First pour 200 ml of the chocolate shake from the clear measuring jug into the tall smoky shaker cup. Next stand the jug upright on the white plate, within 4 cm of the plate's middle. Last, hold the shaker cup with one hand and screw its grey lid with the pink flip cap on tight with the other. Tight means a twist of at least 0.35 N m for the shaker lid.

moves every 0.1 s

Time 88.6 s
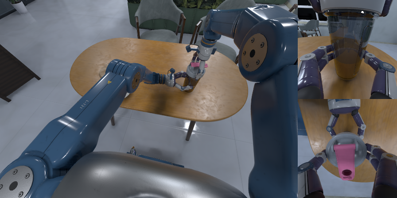C557 R566614372499600500513500599085t500445645i512548646m488547647e558531290 L564637371600506493493500400065t500543645i512461646m488462646e482575319

R500501497500524500500
R500502496500524499500
R500501496500524499500
R500501496500524500500
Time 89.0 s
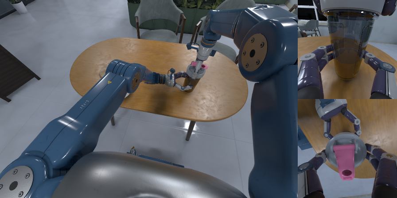C557 R566614371500600500545500589085t500445645i512547646m488547646e558531290 L564638371600506492492500400065t500543645i512460647m488461646e482575319

R500501497500525500500
R500501497500522500500
R500500496500516500500 Li500534491m500533491
R500500496500512500500
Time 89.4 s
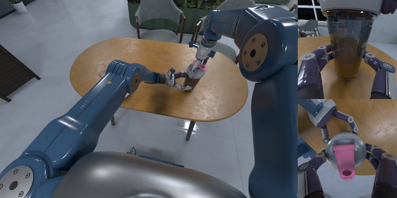C557 R566614371500600500565500576085t500445645i512547646m488547646e558531290 L564637371599506492492500400065t500542645i512460647m488461647e482576319

R499499497500499500500 L499497496500500500500
hold
hold
hold
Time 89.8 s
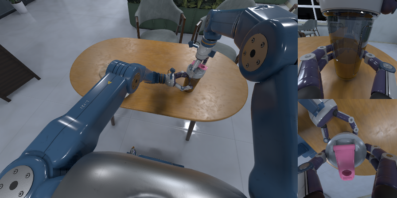C557 R566614371500600499564501577085t500445645i512547646m488547646e558531290 L564637371599506491491500400065t500542645i512460647m488461647e482576319

hold
Rt500517501i500488500m500489500
Rt500508501i500495500m500495500
Rt500499500i500501500m500501500
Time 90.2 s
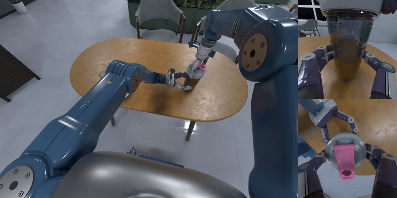C557 R566614371500600499564500577086t500444645i512547646m488547647e558531290 L564637371599506491491500400065t500542645i512460647m488461647e482576319

Rt500498500i500503500m500503500
Rt500496500i500505500m500505500
Rt500489500i500515500m500514500
Rt500487499i500515500m500515500
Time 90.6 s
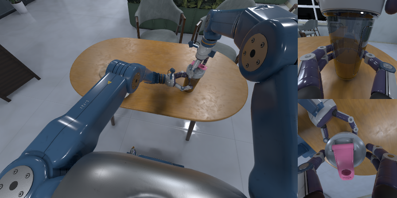C557 R566614371500600500564500577103t500436645i512557647m488556647e558531290 L563637371599506491491500400065t500543645i512460647m488461647e482576319

Rt500494500i500511500m500511500
Rt500501501
Rt500504501
hold
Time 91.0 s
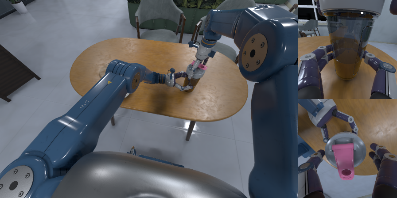C557 R566614371500600500564500576113t500434646i512564647m488564647e558531290 L563637371599506492492500400065t500543645i512460647m488461647e482576319

hold
Rt500499500i500501500m500501500
R499497496
R499494496
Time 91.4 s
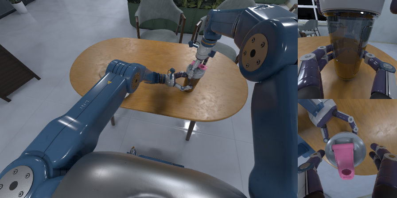C557 R566614371500600500564500577114t500434646i512565647m488565647e558531289 L563637371599506492492500400065t500543645i512460647m488461647e482576319

R499485496
R499476496
R504468494
R511466490
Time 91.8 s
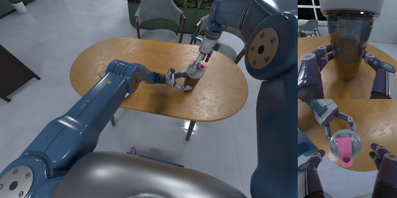C557 R568604371500600500564500577114t500434646i512565647m488565647e558528288 L564637371599506492492500400065t500543645i512460647m488461647e482576319

R523469485 L500495495
R535475479 L499491495
R545481475500500500500 L497482497
R551484472 L494473499500499500500
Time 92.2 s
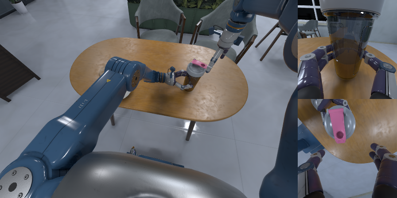C557 R580595365499600500564500577114t500434646i512565647m488565647e566520281 L563635371599506492492500400065t500543645i512460647m488461647e482573319

R549487473 L487464501500497500500
R544489475 L480458504500496500500
R534492481 L473454508500495500500
R522494487 L469455509500495500500
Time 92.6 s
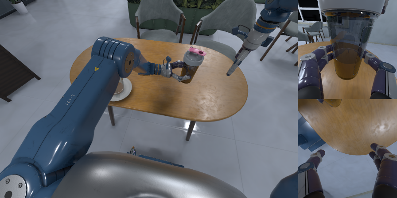C557 R599591356499600500564501577114t500434646i512565647m488565647e577516274 L554618375600506499499499400065t500543645i512460647m488461647e479556318

R511496492 L465456512500494499500
R503498495 L462458513500493499500
L460460513500493500500
L458462514501493500500
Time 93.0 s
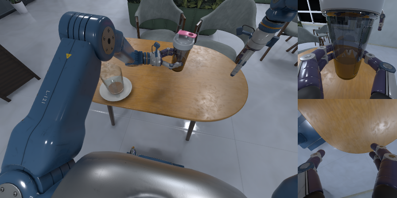C557 R601590355500600500564500577114t500434646i512565647m488565647e579515273 L541603380600506508508499400065t500543645i512460647m488461647e469540316

L457466515501492500500
L455469516500491500500
L452473517500491500500
L450477517500491500500
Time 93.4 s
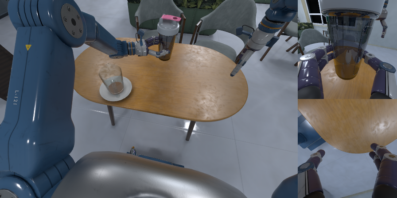C557 R601590355500600500564500577114t500434646i512565647m488565647e579515273 L520590389598506521521500402065t500543645i512460647m488461647e453531314

L449483518500491500500
L448488519500490500500
L448496519500489500500
L447502519500489500500
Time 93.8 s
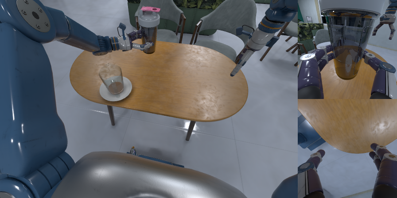C557 R601590355500600500564500577114t500434646i512565647m488565647e579515273 L500587397594506534534499406065t500543645i512460647m488461647e437530312

L447508518500490500500
L448514518500490501500
L451519517500490500500
L452524517500490500500
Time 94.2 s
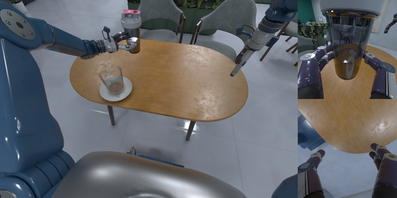C557 R601590355500600500564500577114t500434646i512565647m488565647e579515273 L479594405588506546546499411065t500543645i512460647m488461647e424536312

L455528515500491500500
L457531514500491501500
L459533513500491501500
L460535513500491501500
